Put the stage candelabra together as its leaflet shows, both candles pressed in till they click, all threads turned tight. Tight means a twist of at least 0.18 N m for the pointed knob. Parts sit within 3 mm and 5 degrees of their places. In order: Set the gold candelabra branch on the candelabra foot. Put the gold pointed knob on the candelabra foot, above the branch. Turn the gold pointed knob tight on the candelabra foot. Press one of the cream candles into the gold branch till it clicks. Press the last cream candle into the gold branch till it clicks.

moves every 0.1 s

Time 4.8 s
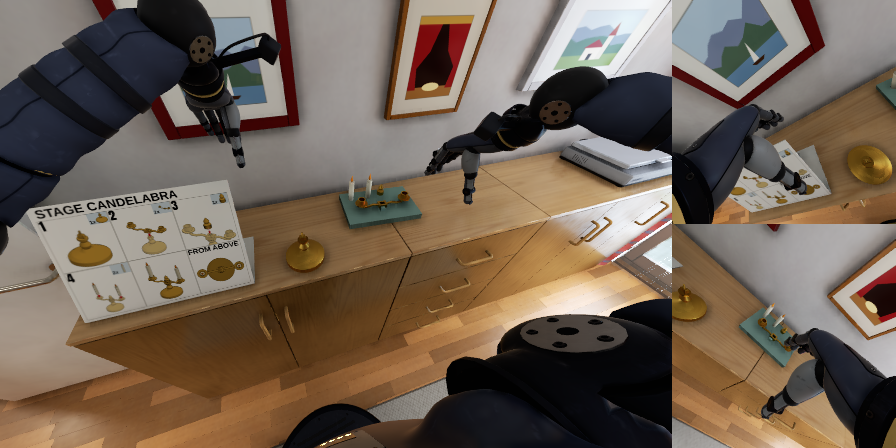C545 R562573354500600500461500592096t515488623i521606624m504606625r487607622l472604602e624525271 L448556360500600500539500408096t515512623i521394624m504394625r487393622l472396602e406539283

R500501500 L500501500
hold
Li501500500r500511501l500502501
Li502500500m501500500r500542494l502524507
Li502500500m502500500r502563467l506554496
R500501499 Lr503550448l507561468
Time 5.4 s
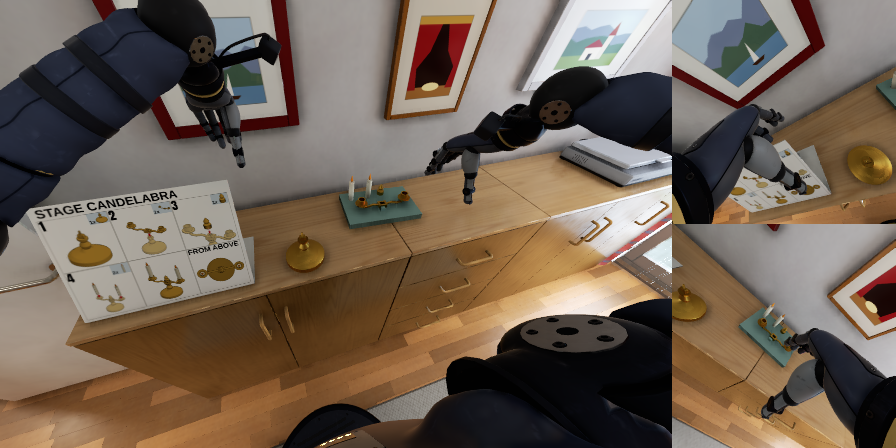C545 R562573354500600500461500592096t515488623i521606624m504606625r487607622l472604602e624525271 L448556360500600500539500408096t515512623i523395624m505394625r488438613l474424609e406539283

Ll505538455
Ll501511465
Ll500500486
Lr500499495l501500495
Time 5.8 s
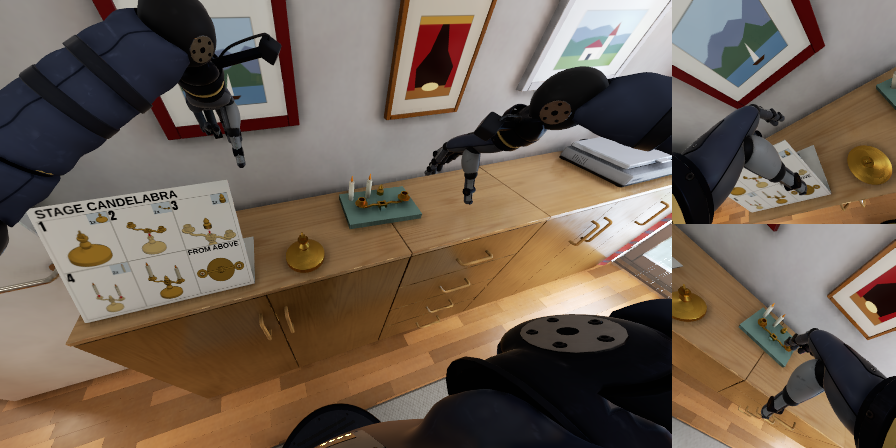C545 R562573354500600500461500592096t515488623i521606624m504606625r487607622l472604602e624525271 L448556360500600500539500408096t515512623i523394624m506394625r490460571l478462563e406539283

Ll501499497
Ri501500500r500489501l500498501
Ri502500500m501500500r500458494l502476507 Lr500500499
Ri502500500m502500500r502437467l506446496
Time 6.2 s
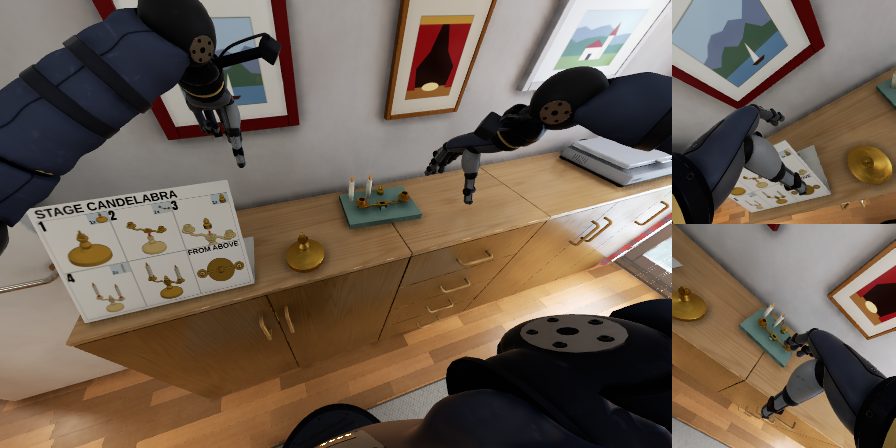C545 R562573354500600500461500592096t515488623i522605624m504606625r487589622l472597606e624525271 L448556360500600500539500408096t515512623i523394624m506394625r490459566l479461560e406539283

Rm502500500r503450448l507439468
Rl505462455
Rl501489465
Rl500500486
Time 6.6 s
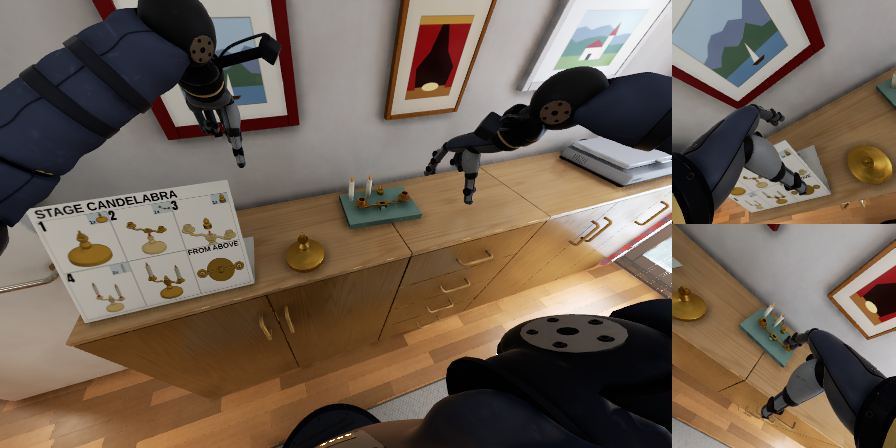C545 R562573354500600500461500592096t515488623i523606624m506606625r490540571l479538566e624525271 L448556360500600500539500408096t515512623i523394624m506394625r490459566l479461560e406539283

Rr500501495l501500495
Rl501501497
R500502500500500501500l500501497
R499503501500500502500l500501499e504510502
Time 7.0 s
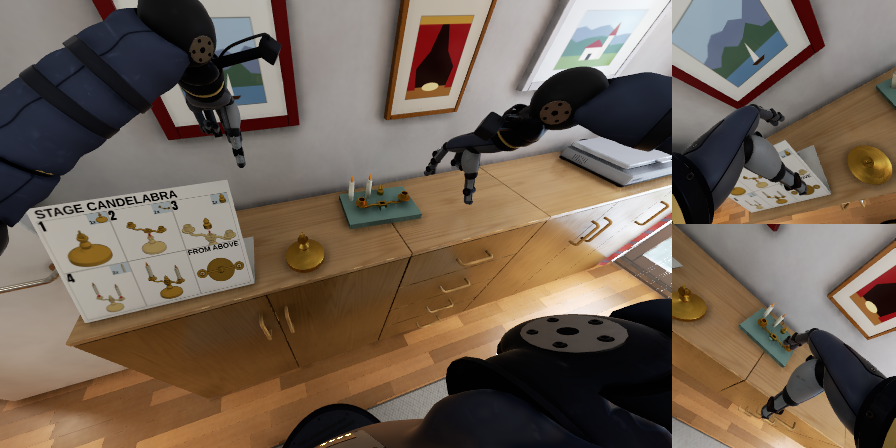C545 R562573354499600500461500592096t515488623i523606624m506606625r490540567l479539560e624525271 L448556360500600500539500408096t515512623i523394624m506394625r490459566l479461560e406539283

R498505502500500503500e506519505
R497506503500500504500e507524507
R494507504500499505500e506528510
R490507505500498505500e505531514
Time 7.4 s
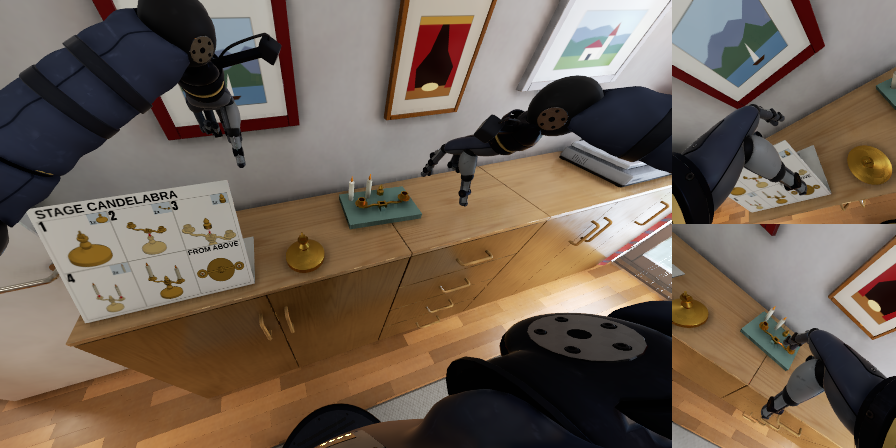C545 R560575355493600500461497592096t515488623i523606624m506606625r490541566l479539560e627535273 L448556360500600500539500408096t515512623i523394624m506394625r490459566l479461560e406539283

R484507506500497505500e502534520
R479506507501496504500e499533524
R474504507501495503500e496532528
R470501507502494502500e492527533
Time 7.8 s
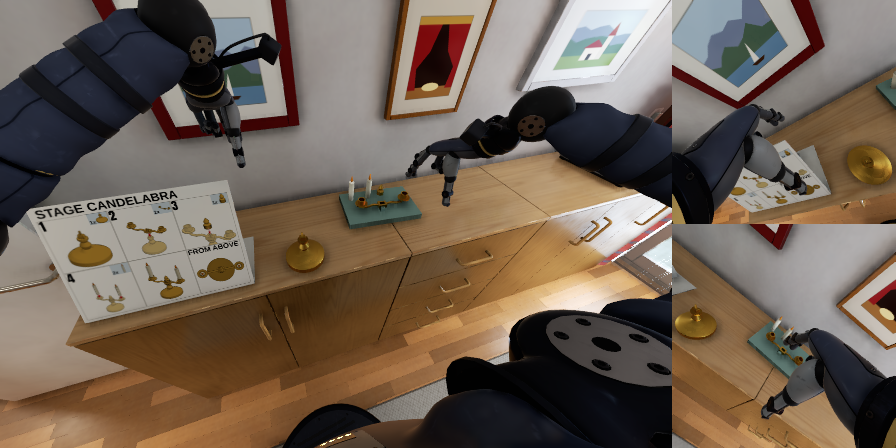C545 R551577358487599500456494590096t515488623i523606624m506606625r490541566l479539560e626549283 L448556360500600500539500408096t515512623i523394624m506394625r490459566l479461560e406539283

R467498507502493501500
R465495506503492500500
R466493505504492498500e482510533 Le501499500
R468491503505493497500e482504532
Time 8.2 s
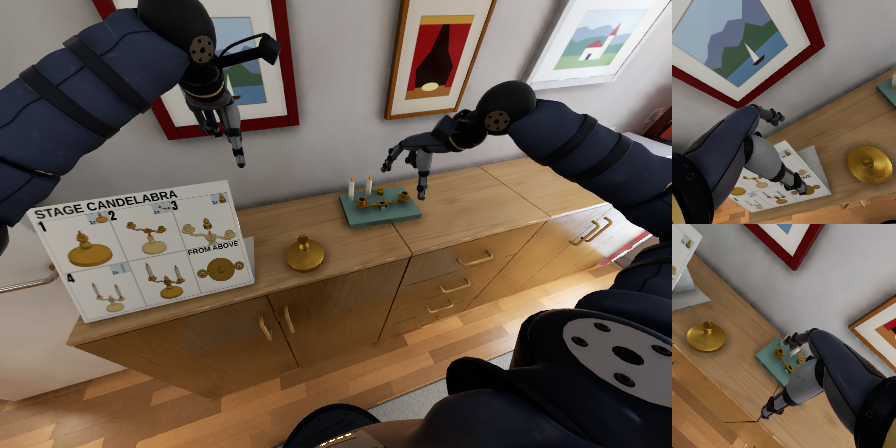C545 R537575361487599503446491584096t515488623i523606624m506606625r490541566l479539560e620556297 L448556360500600500539500408096t515512623i523394624m506394625r490459566l479461560e406539283

R471489502505494497500e483499527 L500501499e501497500
R476491501504495497500e483497522
R482491501504496497500e487495517 Le500497499
R488495500e491496511
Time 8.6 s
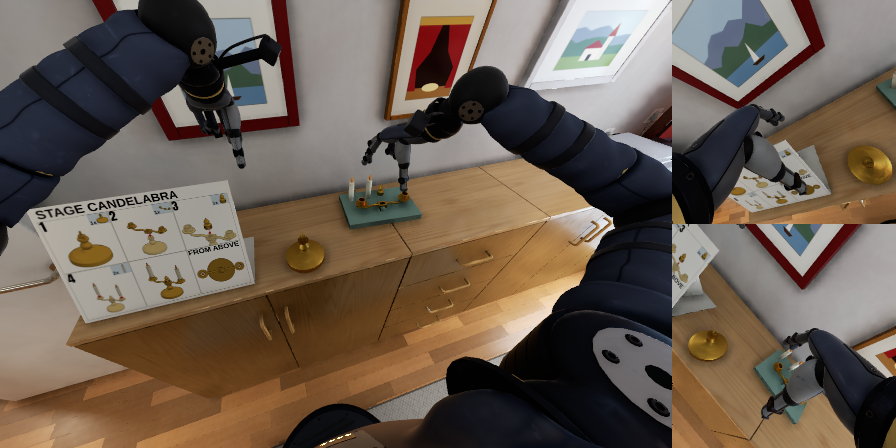C545 R527571362492599508439488579096t515488623i523606624m506606625r490541566l479539560e614555307 L448556360500600500539500408096t515512623i523394624m506394625r490459566l479461560e406539283

R494497500501499499500e495497506
hold
hold
R500502499
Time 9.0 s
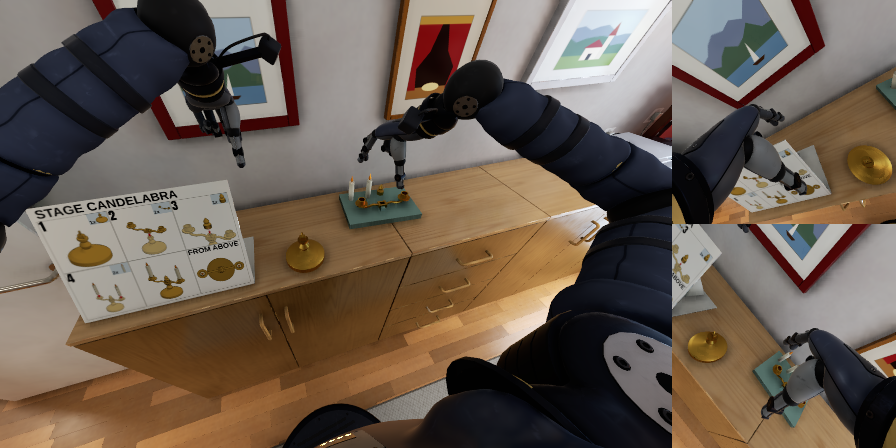C545 R525570362493599509438488578096t515488623i523606624m506606625r490541566l479539560e612554309 L448556360500600500539500408096t515512623i523394624m506394625r490459566l479461560e406539283

hold
B500500499
B503500493
B508500482
B513500470
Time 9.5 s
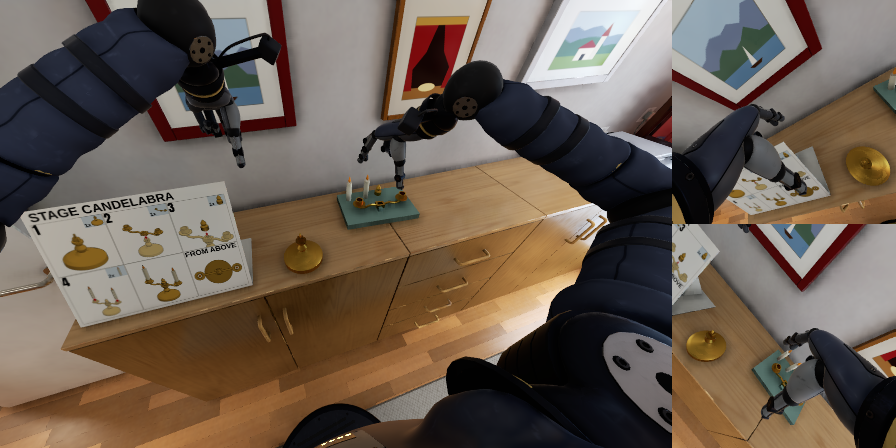C545 R525570362493599509438488578096t515488623i523606624m506606625r490541566l479539560e613554309 L448556360500600500539500408096t515512623i523394624m506394625r490459566l479461560e406539284

R502502503 L501502503 B517499458
L502502503 B522499448
B526499440
B529498433
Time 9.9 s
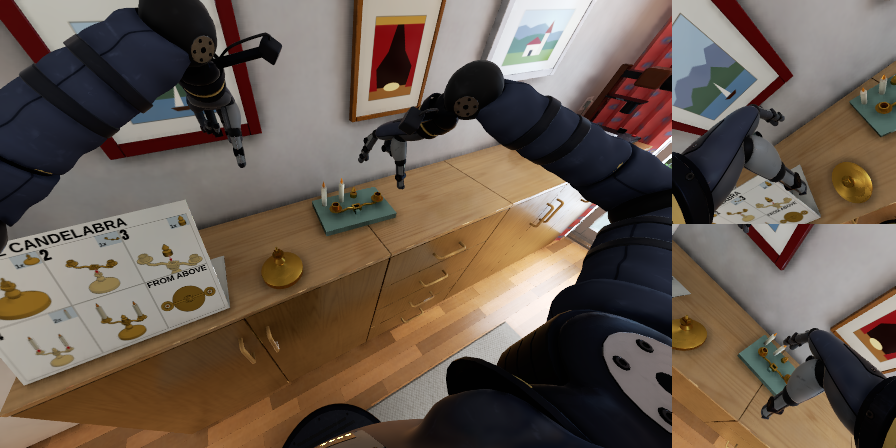C545 R525570362493599509438488578096t515488623i523606624m506606625r490541566l479539560e613554308 L448556360500600500539500408096t515512623i523394624m506394625r490459566l479461560e406539283

B531498426
R503501499 L503501500 B532498424
B533497422
B532497420
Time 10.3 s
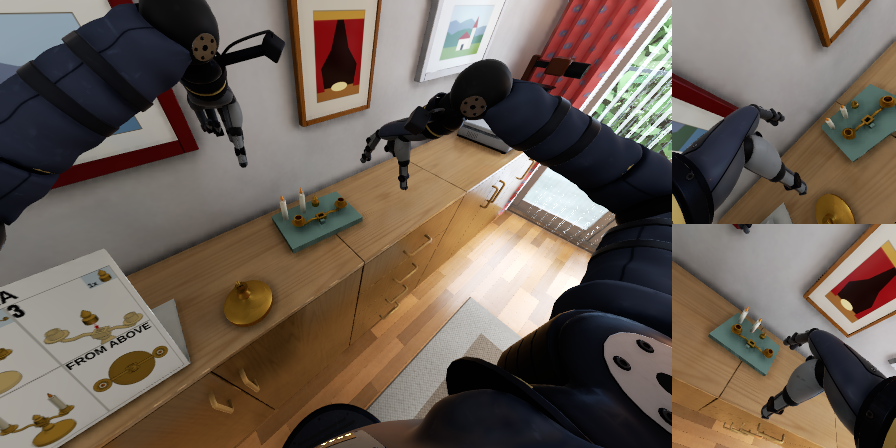C546 R528570359494599508438490578096t515488623i523606624m506606625r490541566l479539560e619553301 L450557358501600499539499408096t515512623i523394624m506394625r490459566l479461560e411537278

B532497425
B530497431
B528498437
B524498446
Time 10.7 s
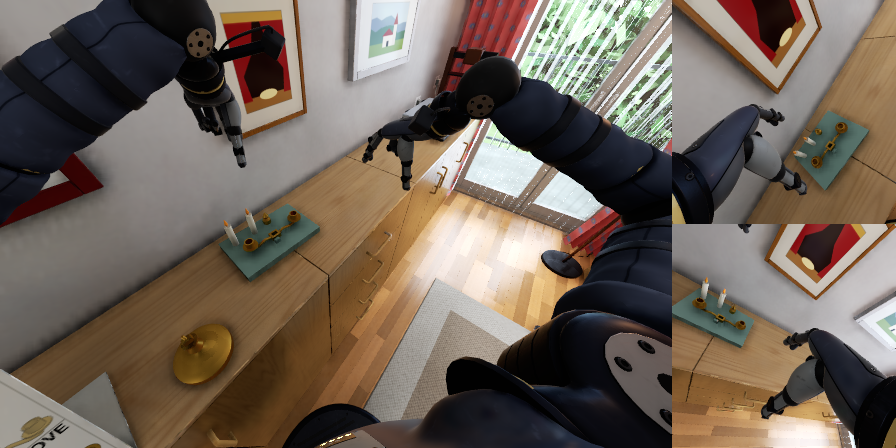C546 R527568358492599509438488578096t515488623i523606624m506606625r490541566l479539560e616553302 L450554356500600500539500408096t515512623i523394624m506394625r490459566l479461560e406537279

R495503503 B521498454
B517499462
R503501499 L504500498 B512499474
B507499484
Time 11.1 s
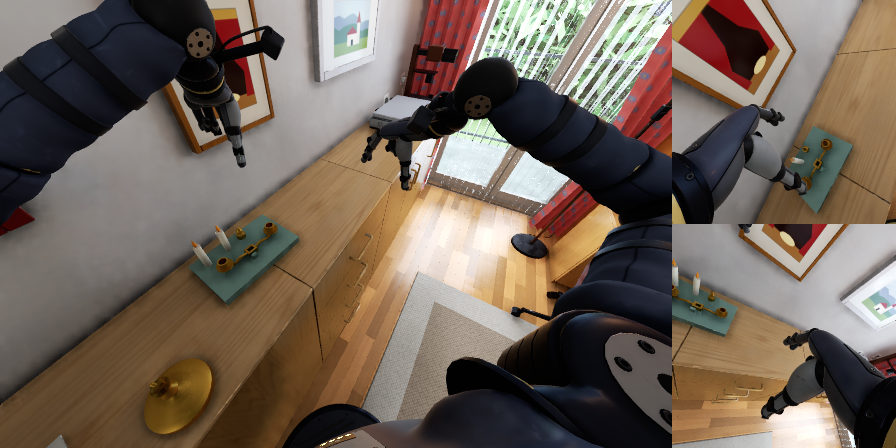C546 R527570358493599508438489578096t515488623i523606624m506606625r490541566l479539560e616553300 L450555356500600499539499408096t515512623i523394624m506394625r490459566l479461560e407537276

R498497494501500500500 L498498492
R497498496
hold
hold
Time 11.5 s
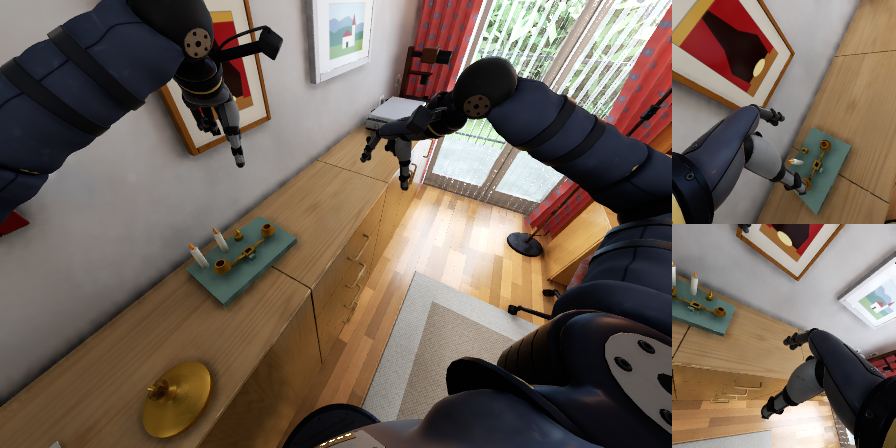C546 R527569358493599509438488578096t515488623i523606624m506606625r490541566l479539560e617553302 L450555356500600500539500408096t515512623i523394624m506394625r490459566l479461560e407537278

hold
hold
hold
hold
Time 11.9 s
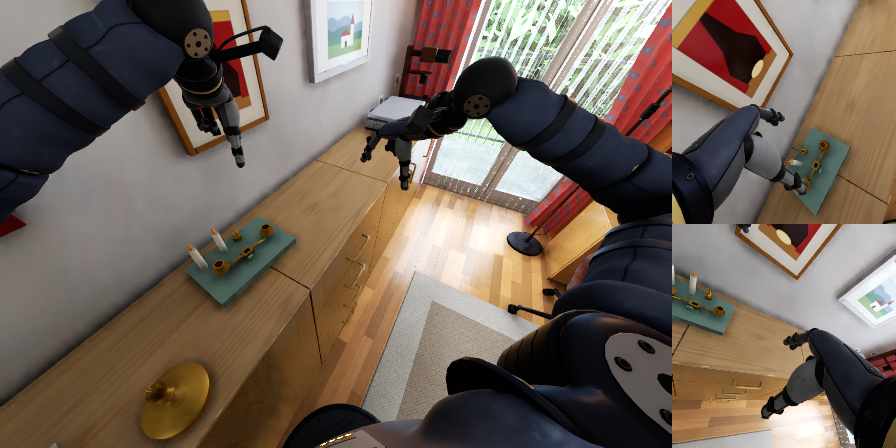C546 R527569358493599509438488578096t515488623i523606624m506606625r490541566l479539560e616553302 L449555356500600500539500408096t515512623i523394624m506394625r490459566l479461560e406537278

hold
hold
Rt500507501i500489501m500493500 L497509500500498500500t500493501i500511501m500508500 B500500500
R501501498t500512501i500485501m500488500 L492518502500497500500t500488501i500515501m500512500
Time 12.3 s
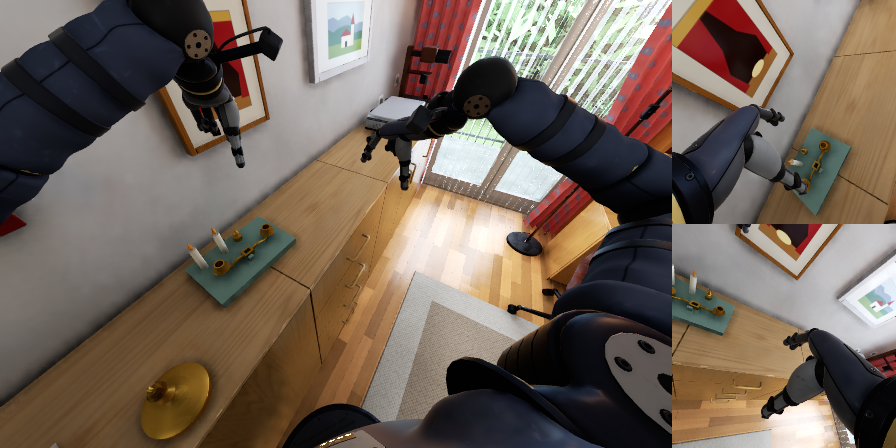C546 R527569358493599509438488578096t515489624i523602625m506605625r490541566l479539560e616553302 L449556357500600500540500408096t515511624i523398625m506396625r490459566l479461560e406538278

Rt500512501i501487500m500488500 L485531505500494500500t500488501i501513500m500512500
Rt500512500i501489500m500488500 L479541508500492500500t500488500i501511500m500512500
Rt500513500i500488500m500488500 L476548509500491500500t500493500i500505500m500511500
Rt500513500i500488500m500488500 L476549510501491500500t500494500i500504500m500505500
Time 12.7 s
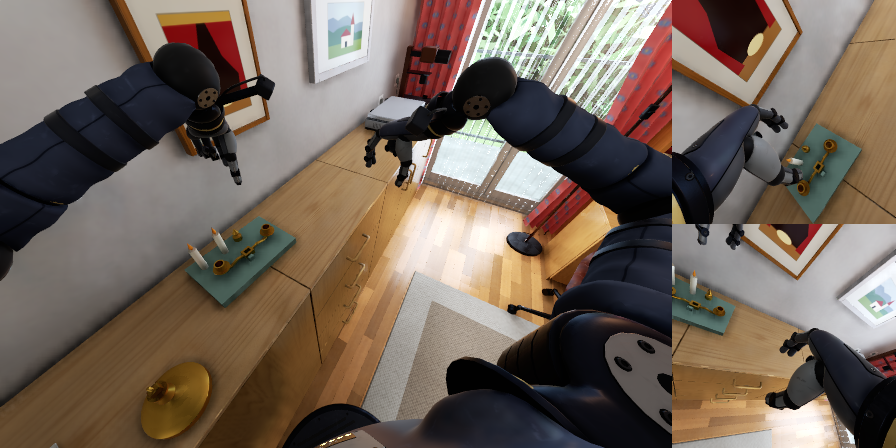C546 R527569358493599509438488578065t515506624i524584625m506588625r490541566l479539560e616553302 L441572360500600500549500413067t515495624i524414625m506412625r490459566l479461560e403547277

Rt500512500i500490500m500488500 L477549509501491500500t500498500i500501500m501500500e499523502
Rt500509500i500495500m500494500 L477548509500490500500t500492500i500504500m500502500r500500499l500500499
Rt500503500i500497500m500495500 L476548509500490500500t500497500i500501500m500502500r500501500
Rt500502500m500496500 L477549509500491500500t500495500i500503500m500504500r500500499
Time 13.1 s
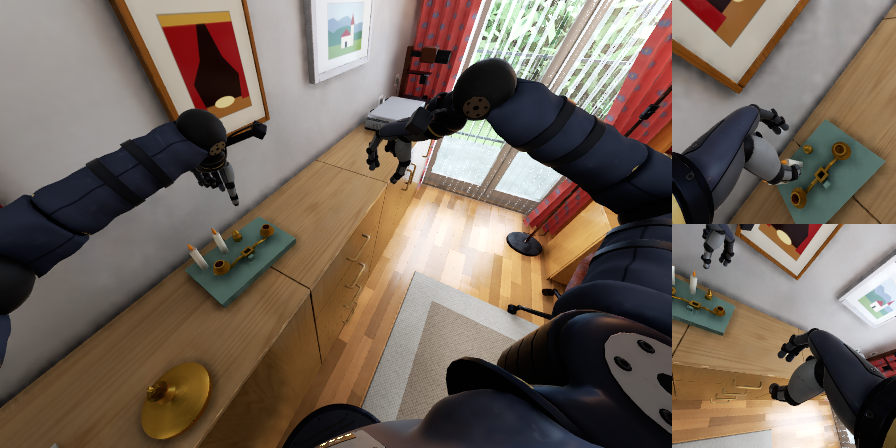C546 R527569358493599509438488578043t515518624i524575625m506577625r490541566l479539560e616553302 L430593365500600500561499421058t515489624i524417625m506415625r490460566l479461559e401557276

Rt500503499i500497499m500497499r500500499l500500499 L477549509501491500500t500501500i500499500m500501500r500500501
Rt500502500i500499500m500499500r500499500 L479548509501492501500
Rt500504500i500498500m500498500r500500499 L484547506500493501500t500502500e515521507
Rt500499500i500501500m500500501r500500501 L490544503500496500500e514519506
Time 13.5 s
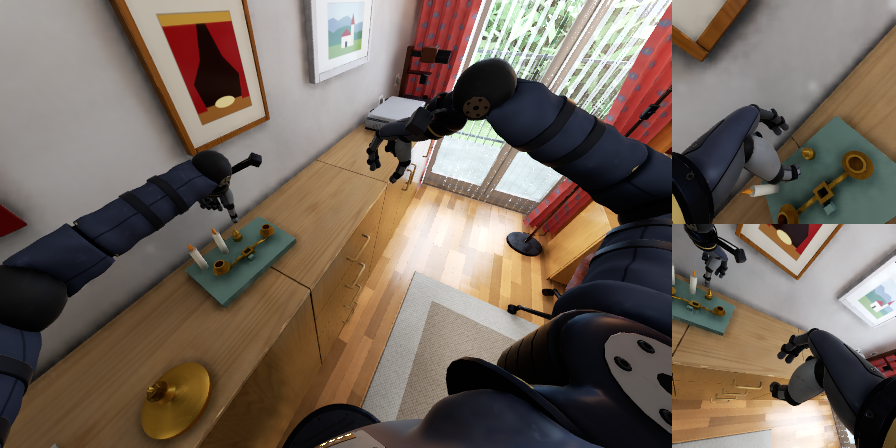C546 R527569358493599509438488578038t515520624i524573625m506574625r490540566l479539559e616553302 L421614370500600499570500429059t515490624i524416625m506416625r490460567l479461559e402567276

Rt500499500i500501500l500500501 L496535500501498500500e512517504
Rm500501500 L499525498e511513504
L501513498
Rr500500499
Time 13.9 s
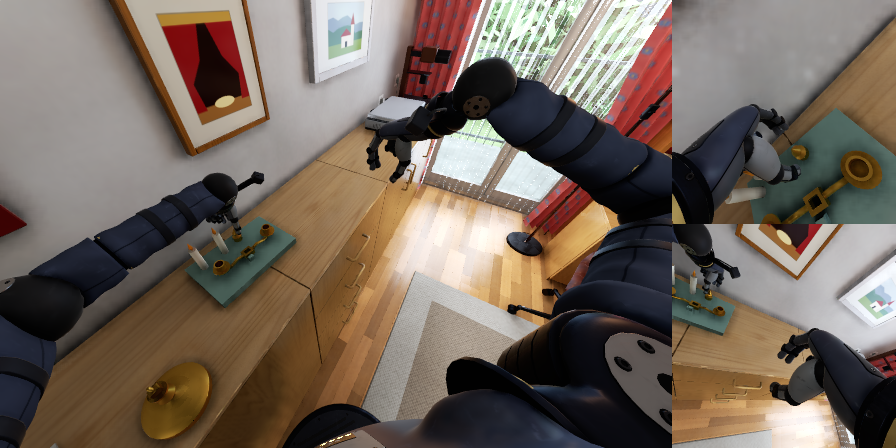C546 R527569358493599509438488578039t515520624i524574625m506574625r490540567l479539560e616553302 L420625370500600500571500430059t515490624i524416625m506416625r490460567l479461559e403572276

hold
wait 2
L500500497
R501500497 L501500496
L501500496
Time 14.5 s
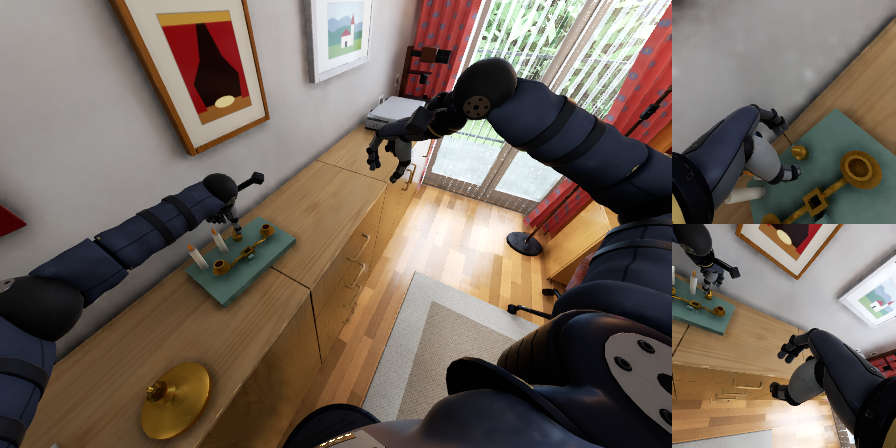C546 R527569358493599509438488578039t515520624i524574625m506575625r490540566l479539560e616553302 L420625370500600500571500430059t515490624i524416625m506416625r490460567l479461559e403572276

hold
hold
hold
L500508498t500491500i500508500m500508500
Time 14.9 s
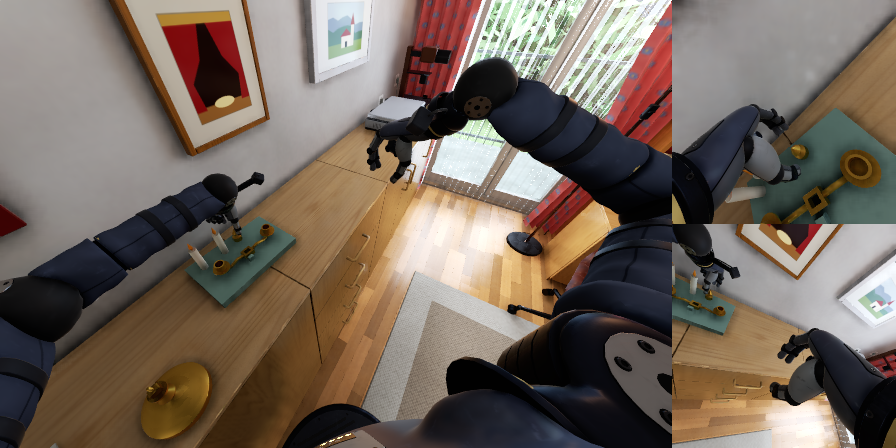C546 R527569358493599509438488578039t515520624i524574625m506575625r490540566l479539560e616553302 L420625370500600500571500430059t515490624i524416625m506416625r490460567l479461559e403572276

L500517497t500488500i500512500m500512500
L501525497t500488500i500512500m500512500
L501527497t500490500i500512500m500512500
L501523497t500490500i500511500m500511500
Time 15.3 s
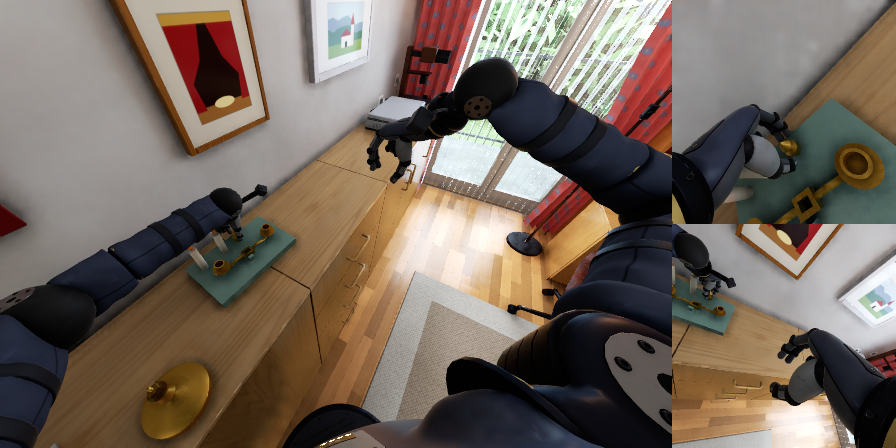C546 R527569358493599509438488578039t515520624i524574625m506575625r490540566l479539560e616553302 L420636370500600500571500430029t515476625i524432626m506432626r490460567l479461559e404576275

L501514497t500491500i500506500m500505500
L501506498500500500500t500496500i500504500m500504500
Lt500497499i499503499m500503499r500500499
Lt501489497i499507498m500507498r500500497l500499499
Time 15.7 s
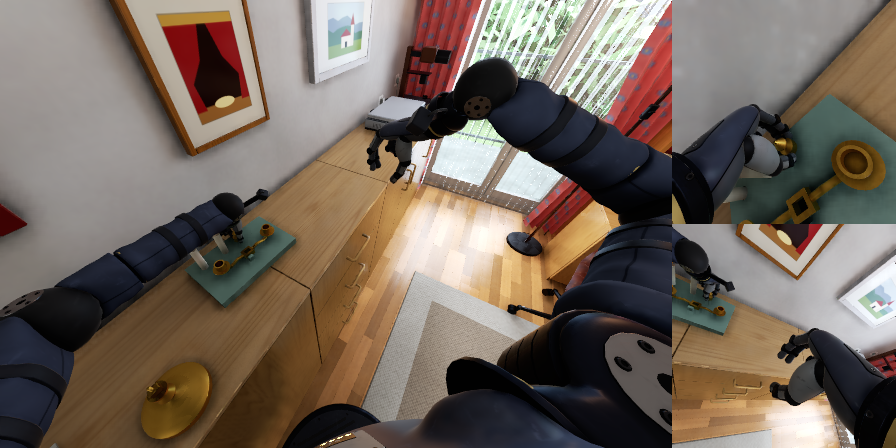C546 R527569358493599509438488578039t515520624i524574625m506575625r490540566l479539560e616553302 L420638370500600500571500430021t515472625i524436626m506437626r490460566l479461559e405578276

Lt502482494i498511497m500510496l500500497
Li499509497m500508496r500500497l501500497
Li499509498m500508497r500500497l501500498
Lt501485495r500500497l501499498
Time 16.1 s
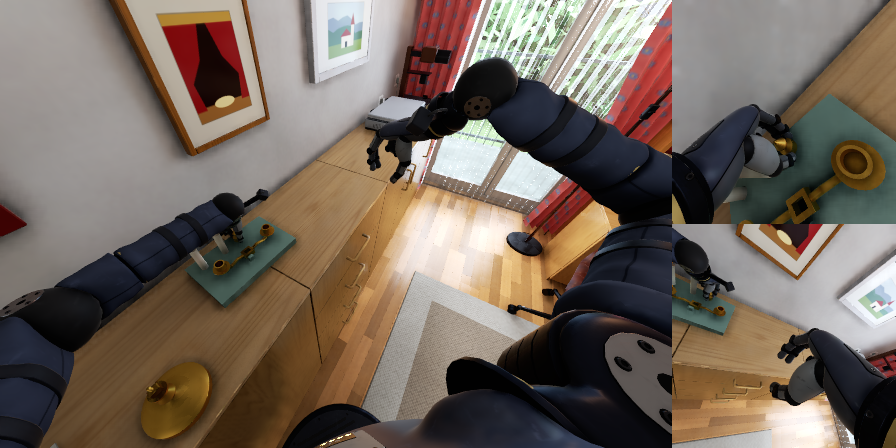C546 R527569358493599509438488578039t515520624i524574625m506575625r490540566l479539560e616553302 L420638370500600500571500430018t515471624i524437626m506438625r490460562l479461556e405578275

Lt501485496r500500497l500500498
R500501499 L500499498t501487496i498508497m499507497r500500497l500500498
R494504499500499500500 L500493497t501488497i498507498l500500498
R485509499 L501484497t501489497m500506498r500499497l500499498
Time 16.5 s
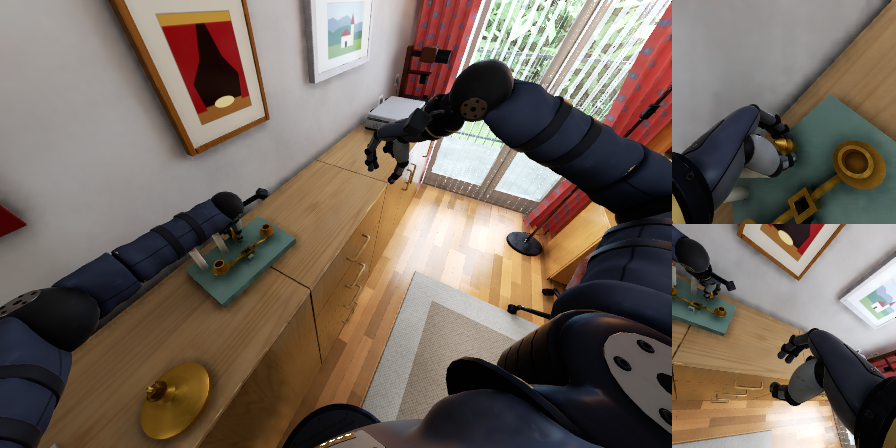C546 R525570358493599509438488577039t515520624i524574625m506575625r490540566l479539560e616553302 L420636369500600500571500430019t515471624i524437626m506438625r491460559l479460553e405578275

R471515499500498499500 L501471498i499506498m500505498l500499498
R460521500499496499500 L500461498r499499498e503481508
R454523501499495499500 L500453498r499499499l500499499e502475508
R452524501499495499500 L499450496e501475506
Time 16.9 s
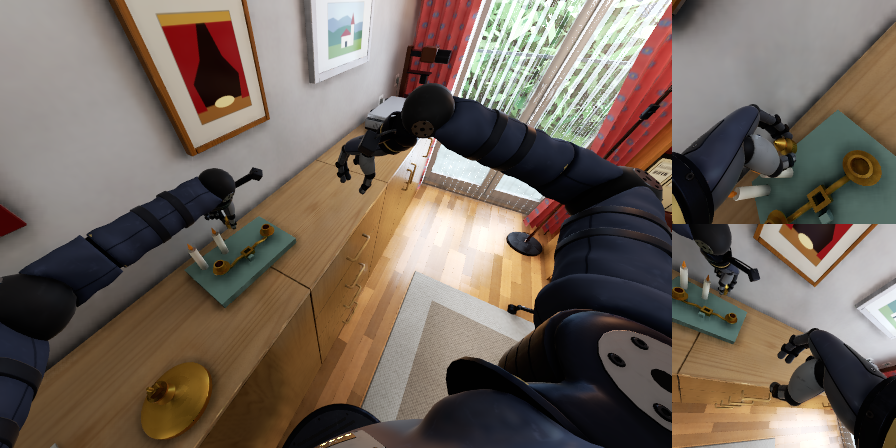C546 R508579359494600507433491574039t515520624i524574625m506575625r490540566l479539560e606555313 L420619369500600500571500430019t515471624i524437625m506438625r490459557l478459551e402570276

R452524500499496499500 L497451486499501500500e494479500
R453524499499496499500 L494457475499502500500t501488497i499507498r500498499e486483493
R453524499499496499500 L489469463500503500500e476490483
R452524500500496499500 L485482454500504500500e469496473
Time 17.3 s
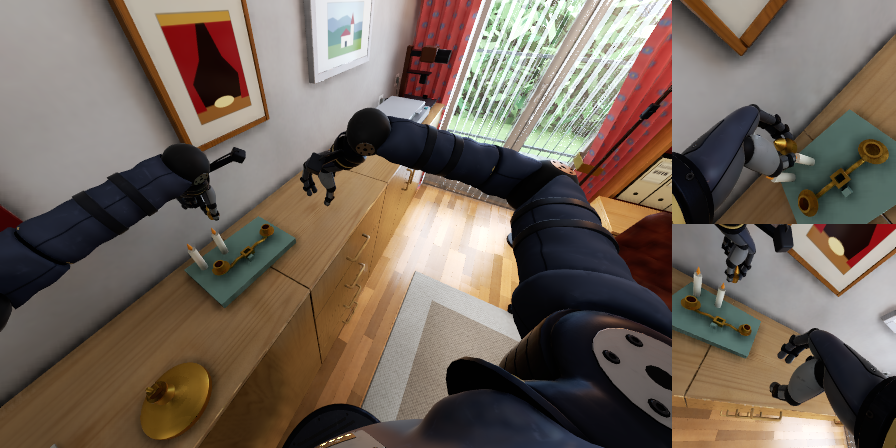C546 R487589359496600504429494570040t515520624i524574625m506575625r490540566l479539560e589559325 L416603358499600500569501428019t515471624i524437625m506438625r490457556l478459551e393562270

R452524500500495499500 L483491449500505499500e468501468
R452524500499495499500 L483495449499505499500e470502465
R453524500499496499500 L484497448499504500500e472502462
R454524501499496499500 L485497448499504500500e475501461
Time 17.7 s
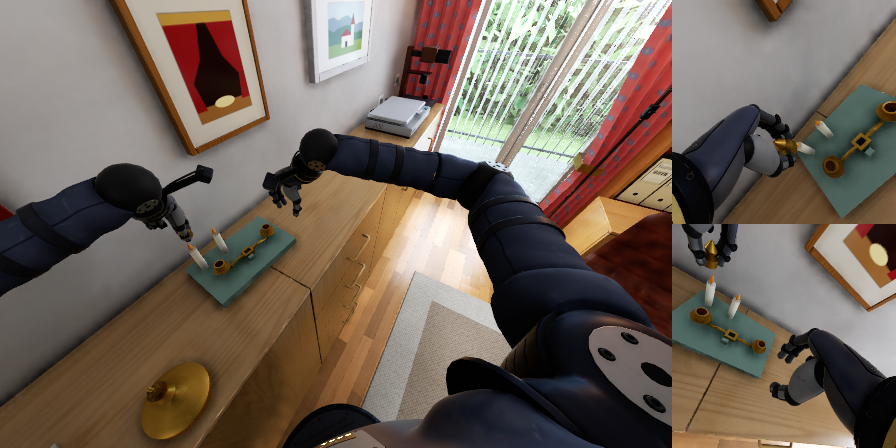C546 R466600360498600502424497565040t515520624i524574625m506575625r490540566l479539560e570563331 L409600337500600501564501423019t515471624i524437625m506438625r490457556l478459551e378562253

R454524501499496499500 L485497448499505499500
R453525500500496499500 L484497448499505499500
R454525500500496499500 L484497449499505500500
R457526500499496500500 L485498452499504500500
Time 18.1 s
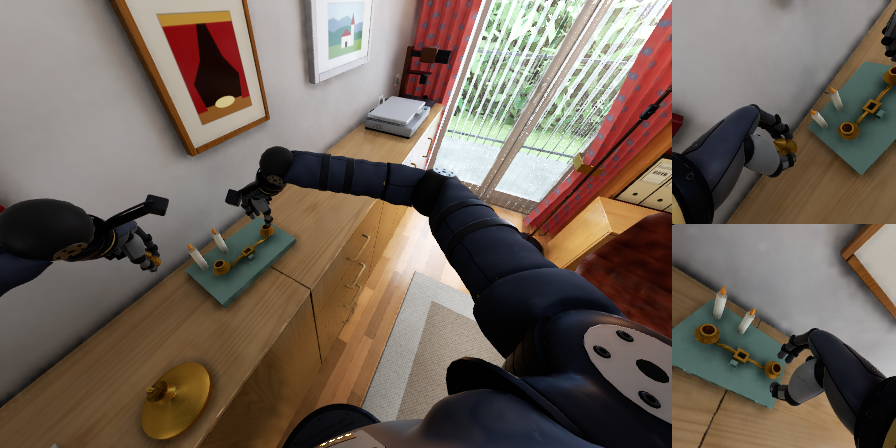C546 R446610361500600500420500560040t515520624i524574625m506575625r490540566l479539560e550568333 L402599316500600500558500419019t515471624i524437625m506438625r490457556l478459551e368562232

R467532500500496500500e460514494 L489499463499503500500
R478536500e469516493 L494498476500502500500
R490531501500499500500e479513494 L499499488
R499523501 L501500496
